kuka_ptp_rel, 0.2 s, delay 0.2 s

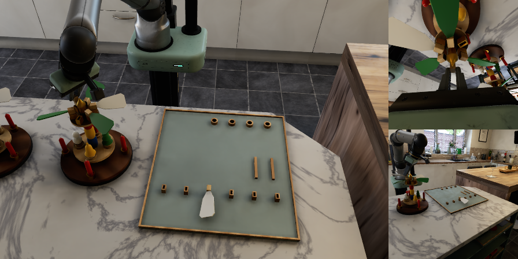R joints 16 48 34 54 -44 105 -45, 629 -99 1104, -29 -38 -88, 81 -59 -2, 11. Torso joints 521. Base. Camera 1302 287 1699, -69 -6 -72, -9 100 0

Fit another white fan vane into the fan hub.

PTP_REL {A1 0.13, A2 0.29, A3 -0.14, A4 0.77, A5 0.05, A6 -0.87, A7 0.42}
GRIP(0.0)
